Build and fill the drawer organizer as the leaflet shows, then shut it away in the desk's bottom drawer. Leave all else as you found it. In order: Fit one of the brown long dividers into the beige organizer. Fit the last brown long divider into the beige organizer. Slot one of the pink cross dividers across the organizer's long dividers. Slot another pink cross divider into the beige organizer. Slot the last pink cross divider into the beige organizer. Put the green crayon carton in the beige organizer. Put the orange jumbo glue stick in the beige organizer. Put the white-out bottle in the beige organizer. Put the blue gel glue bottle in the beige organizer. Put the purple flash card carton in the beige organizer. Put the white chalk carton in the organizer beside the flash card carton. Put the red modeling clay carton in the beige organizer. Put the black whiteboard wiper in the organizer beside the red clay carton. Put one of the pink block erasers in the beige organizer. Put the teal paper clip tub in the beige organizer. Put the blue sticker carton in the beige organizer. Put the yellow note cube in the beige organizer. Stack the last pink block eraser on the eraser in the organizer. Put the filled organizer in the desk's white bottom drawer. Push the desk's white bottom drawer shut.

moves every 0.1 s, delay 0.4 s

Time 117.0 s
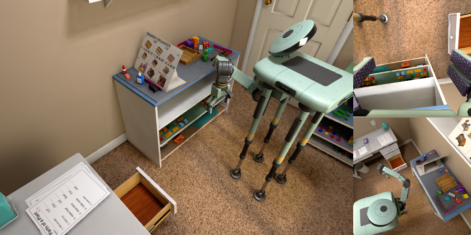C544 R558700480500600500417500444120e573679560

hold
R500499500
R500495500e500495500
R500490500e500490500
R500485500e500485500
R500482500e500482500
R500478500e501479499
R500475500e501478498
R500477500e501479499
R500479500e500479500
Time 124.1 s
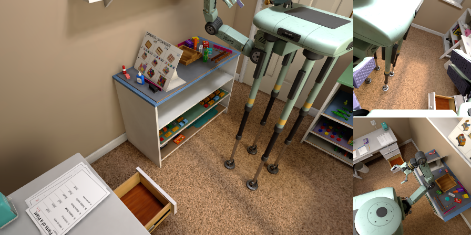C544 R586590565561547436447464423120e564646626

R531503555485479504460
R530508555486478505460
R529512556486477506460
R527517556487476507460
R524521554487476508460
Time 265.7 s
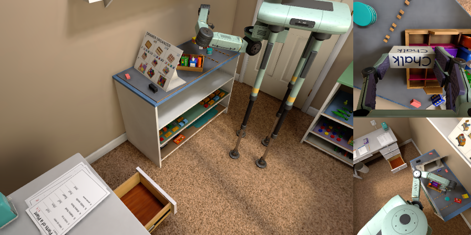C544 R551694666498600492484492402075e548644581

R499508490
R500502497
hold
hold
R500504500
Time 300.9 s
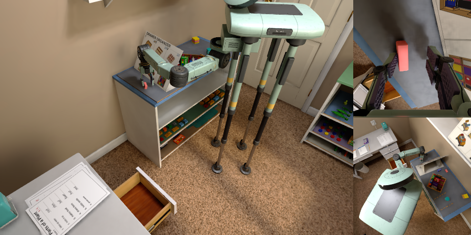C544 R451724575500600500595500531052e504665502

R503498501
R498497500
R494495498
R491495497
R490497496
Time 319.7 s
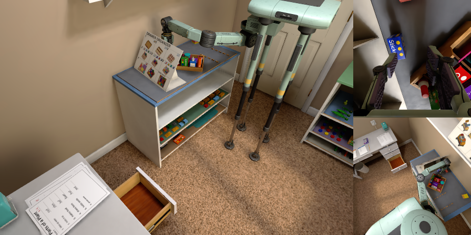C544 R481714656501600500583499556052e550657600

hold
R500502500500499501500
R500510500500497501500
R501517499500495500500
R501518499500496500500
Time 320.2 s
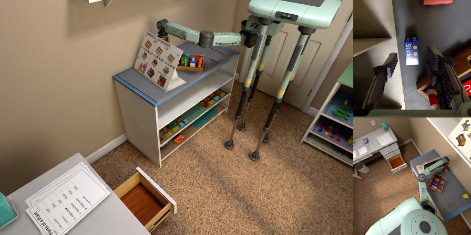C544 R477716655500600500580500560052e550657601

R500512499
R500506500
hold
hold
R500500500500500500466
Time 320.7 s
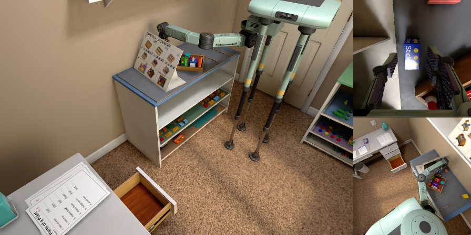C544 R477722654500600500576500565052e550660600

hold
hold
hold
hold
hold
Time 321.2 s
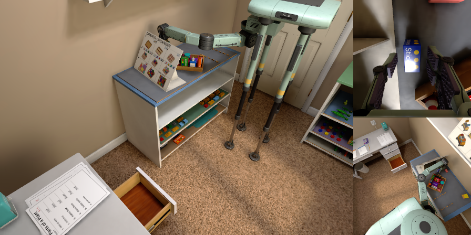C544 R477723654500600500576500565048e550661600

hold
hold
hold
hold
R507483505500505500500
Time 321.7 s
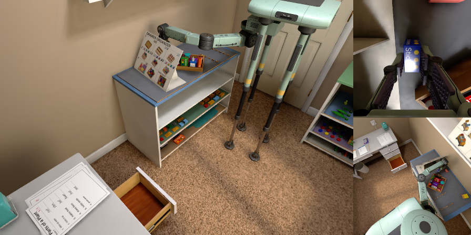C544 R477723654500600500576500565027e550661600

R515466510500512500500
R524454515500519500500
R530454519500524499500
R536458524500529499500
R541467527500531499500
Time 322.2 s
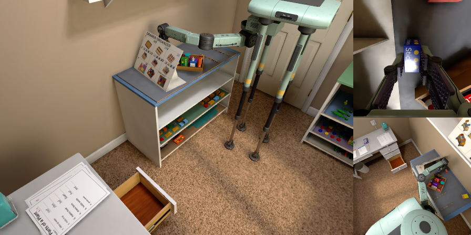C544 R480716657499600500581501558026e551657599

R544490528500532499500
R542511527500531499500
R531518520500524499500
R520515513500516499500
R510509507500509499500
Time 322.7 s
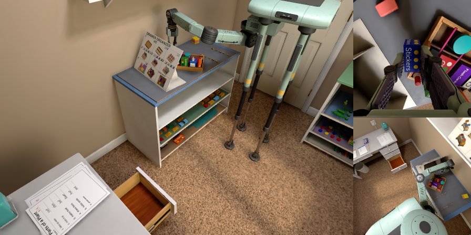C544 R498698668499600500599501516026e554648597

hold
hold
R500500500
hold
R500504500
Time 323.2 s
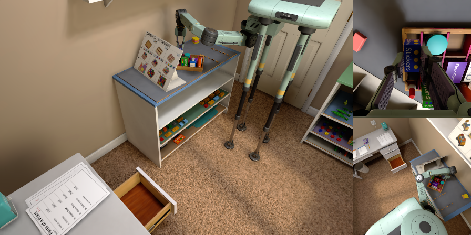C544 R510704675500600500598500483026e554651596

R500510500
R500518500
R500523500500499500500
R500524500
R500522500
R499519500
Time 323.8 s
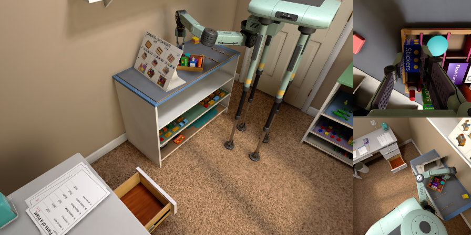C544 R510709675500600500599500483026e553653596

R499515500
R500511500
R500507500
hold
R500501500500500500511
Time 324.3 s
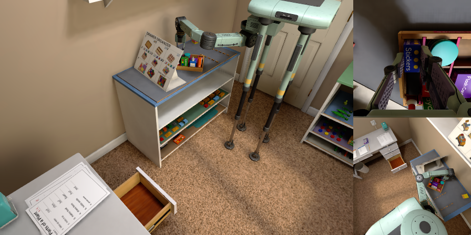C544 R510720676500600500599500484026e552658596

R500500500
hold
hold
hold
hold
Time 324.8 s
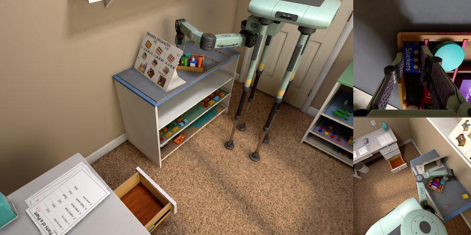C544 R510721675500600500599500484033e552659596

R500491500
R502481504500501500500
R508477517500506500500
R515479533500510500537
R521482546500514500500
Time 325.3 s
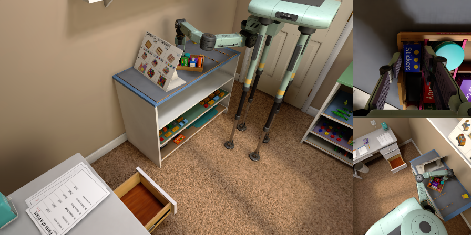C544 R510720676500600500599500484037e552659596

R524486553500516500500
R526491556500517500500e485498542
R525496555500517500500e486502545
R525500555500517500500
R526503556500517500500
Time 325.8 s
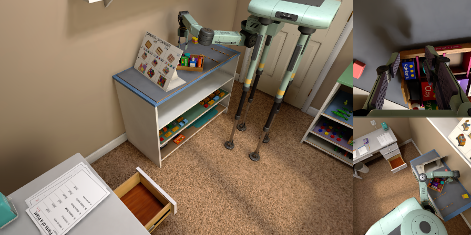C544 R519709697500600500592500462056e548653608

R526506557500517500500
R526508556501517500500
R526508556501517500500
R525508555501517500500
R523508552501516500500
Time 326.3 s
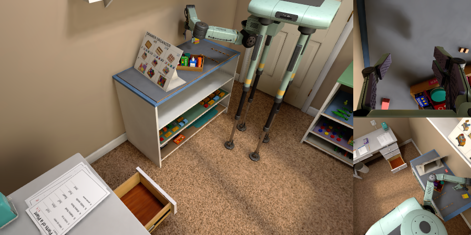C544 R533710727500600499576500435074e542654634

R521507546501514500500
R515504533501510500500
R509503520501506500500
R503501509
hold
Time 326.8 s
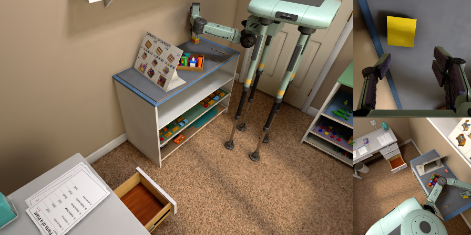C544 R546714753500600499554499416074e544657661

R499500500
hold
R500502500
R500511499
R500521499
R500521499
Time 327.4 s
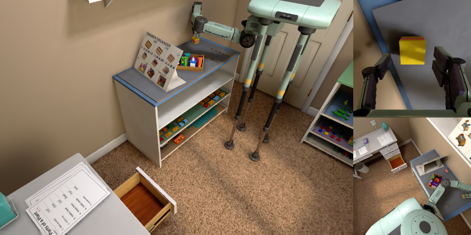C544 R547715757500600500552500414074e546658666

R501514500500500501500
R500507500
hold
R500500500
R500500500500500500466
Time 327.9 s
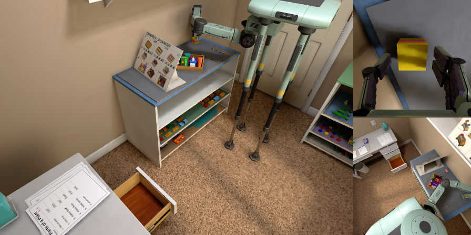C544 R547723757500600500552500414074e545661666

R500500500
hold
hold
hold
hold
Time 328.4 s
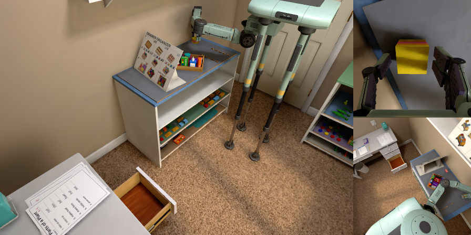C544 R547723757499600500552500414071e545662666

hold
hold
hold
hold
hold
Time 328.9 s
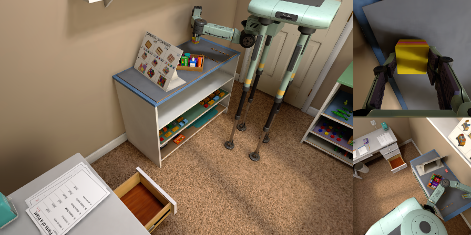C544 R547723757499600500552500414050e545662666

hold
R499491488500502500500
R498482474500505500500
R496479457500507499500
R494482445500509499500
R493484439499511499500
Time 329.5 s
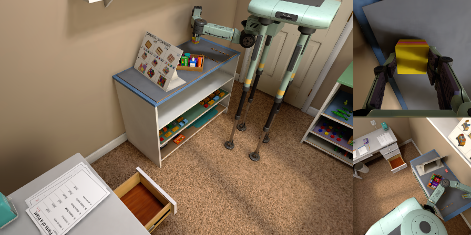C544 R548723756499600500551500414050e544661664

R494484439499512499500
R495484440499513500500
R495484438499515500500
R494487439499517499500e511502442
R494490439499518499500e514508444
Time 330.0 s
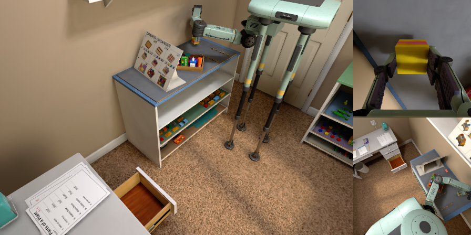C544 R544712727500600501535501406050e542656636

R494495437499518499500e519509442
R494500439499517499500e522511446
R494504442499515500500
R495506449499513500500
R497505464499509500500e521497470
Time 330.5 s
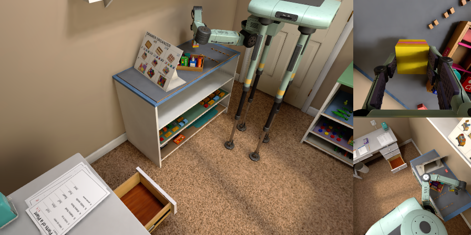C544 R541706695500600501505501400050e548657605

R498503477499506499500e516487481
R499501489e508488493
hold
hold
hold
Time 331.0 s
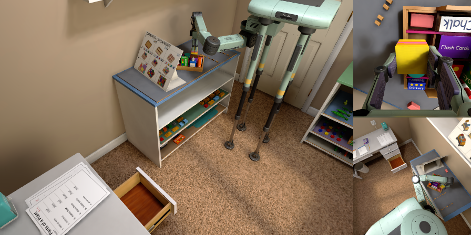C544 R539708673500600501485501401050e560659584

R500506500
R500514501500501501500
R500519501
R500521501
R500519501
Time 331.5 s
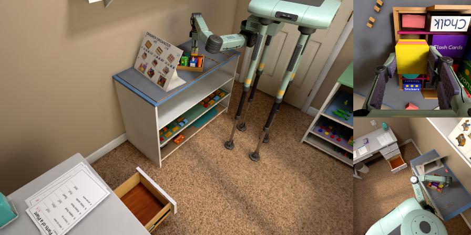C544 R539710671500600500484500401050e561658584

R500517501
R500512501
R500507500
R500503500
R500501500500500500511
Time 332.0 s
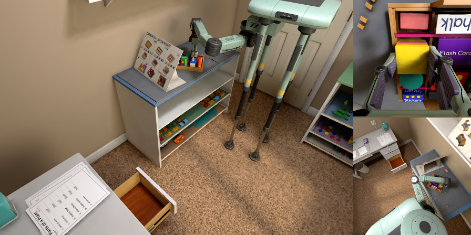C544 R539720672500600500483500401050e560663584

hold
hold
hold
hold
hold
